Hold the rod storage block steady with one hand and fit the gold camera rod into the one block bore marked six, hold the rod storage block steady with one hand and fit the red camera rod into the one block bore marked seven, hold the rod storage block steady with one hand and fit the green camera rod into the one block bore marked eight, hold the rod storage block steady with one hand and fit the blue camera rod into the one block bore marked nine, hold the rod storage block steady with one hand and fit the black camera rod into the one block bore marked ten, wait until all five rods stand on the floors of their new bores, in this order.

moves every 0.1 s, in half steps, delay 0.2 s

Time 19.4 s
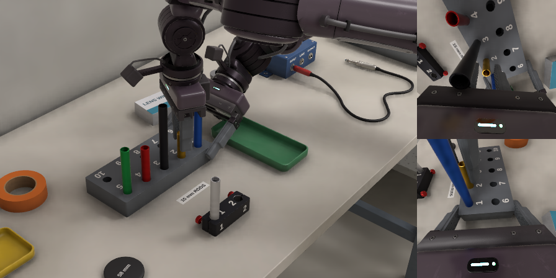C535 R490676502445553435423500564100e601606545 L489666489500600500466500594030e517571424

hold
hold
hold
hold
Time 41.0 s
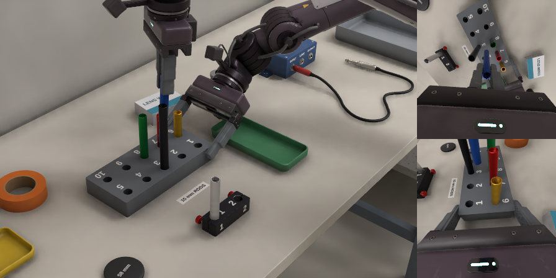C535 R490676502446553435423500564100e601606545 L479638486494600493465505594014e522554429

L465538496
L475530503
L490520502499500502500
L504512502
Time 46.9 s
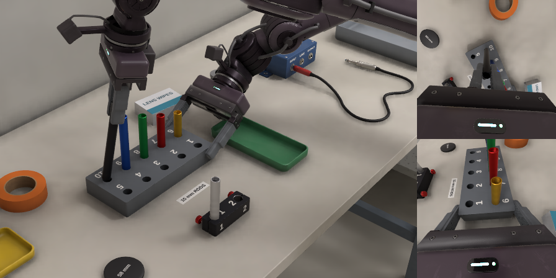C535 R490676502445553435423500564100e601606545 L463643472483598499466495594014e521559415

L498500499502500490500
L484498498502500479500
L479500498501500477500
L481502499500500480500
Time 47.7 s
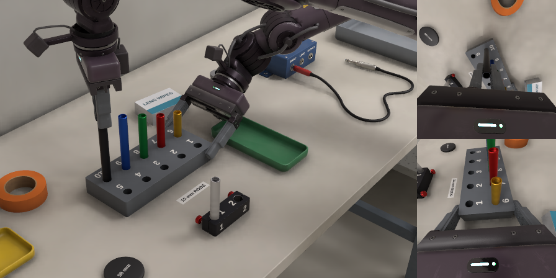C535 R490676502445553435423500564100e601606545 L458645471501600500466500594014e519562429

hold
hold
L504508500
L504518500
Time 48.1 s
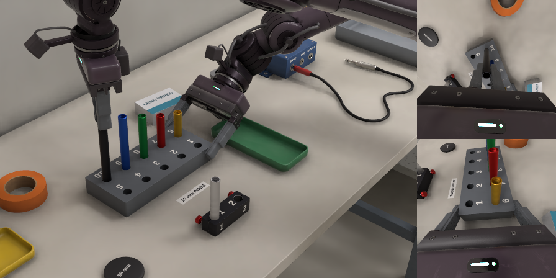C535 R490676502445553435424500565100e601606545 L458645471500600500466500594014e519562428

L504518500
L504512500500500500516
hold
hold
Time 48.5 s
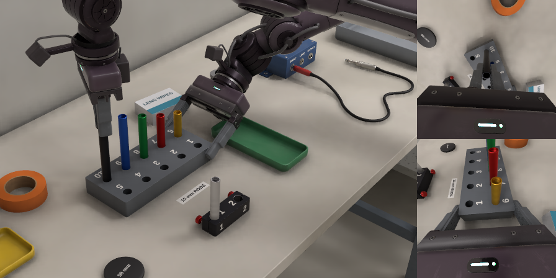C535 R490676502445553435424500565100e601606545 L458649471501600500466500594014e519564428

hold
L505498498
hold
R506494500500500500514
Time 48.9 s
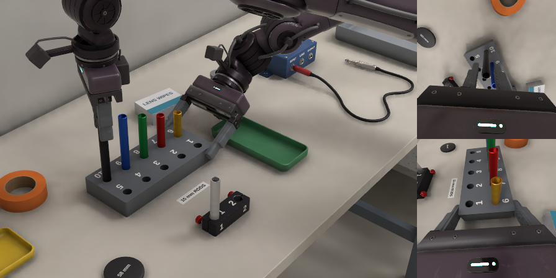C535 R490676502445553435424500564100e601606545 L458649471501600500466500594030e518564428

hold
hold
hold
hold
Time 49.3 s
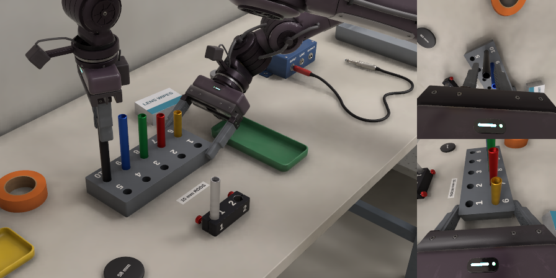C535 R490675502445553435424500565110e601606545 L458649471500600500466500594030e518564428

hold
R506498500 L501500498500500500540
R518488514 L478504491500500500540
R529476529 L458512481500498500540
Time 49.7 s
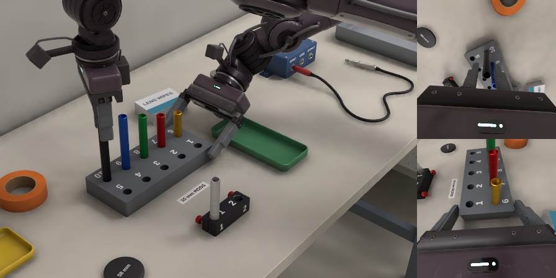C535 R490676502445553435424500564110e601606546 L458649471501600500466500594030e518564428

R537470541 L459526472503496499540
R541468543 L473538465504494495540
R535474536 L494540467508486490540
R525482523 L512538477512478486540
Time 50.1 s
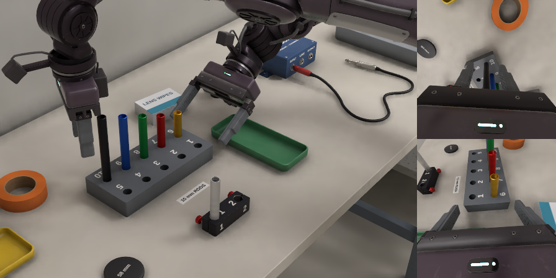C535 R497670510445553436424500565110e608601558 L449655465503600502463500593064e518572437

R515490511 L521532485514476482531
L523526492512476481500
L523520497512474481500
L525518497512474481500
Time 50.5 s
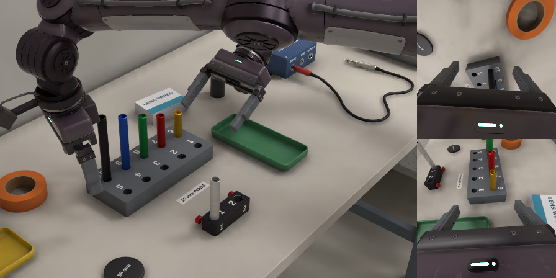C535 R500668513445553435424500565110e611599562 L451662462515598513447497585110e518581440

L522518498514476482500
L522516500514476482500
L522514500512474481500
L521512502511476483500
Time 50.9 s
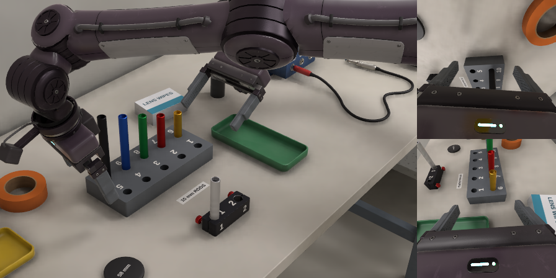C535 R500668513445553435424500565110e611599562 L454667462525593526431498573110e517587438

L514506502508486490500
hold
hold
hold
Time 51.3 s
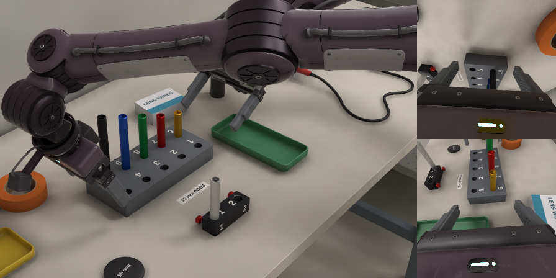C535 R500668513445553435424500564110e611599562 L456669462529589535423500564110e517590436

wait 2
R503498499 L509498499
hold
R503500499 L509496499
hold
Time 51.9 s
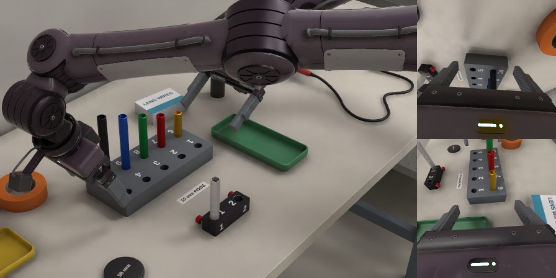C535 R500668513445553435424500564110e611599562 L456669462529589535423500564110e517590436

hold
L514518508e499510502
L520538515e502514494
L520540515
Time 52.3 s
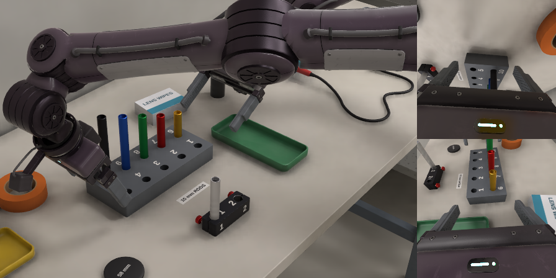C535 R500668513445553435424500564110e611600561 L457671463529589535423500564110e517590436

L517530511
R504496502 L512514507
hold
hold
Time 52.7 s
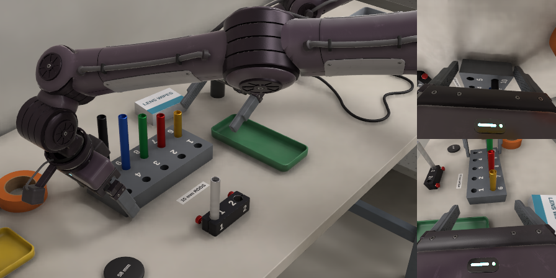C535 R500668513445553435424500565110e611600561 L459678466529589535423500564110e517593435

L506496500500500500460
L506496500500500500460
L507498499500500500460
hold
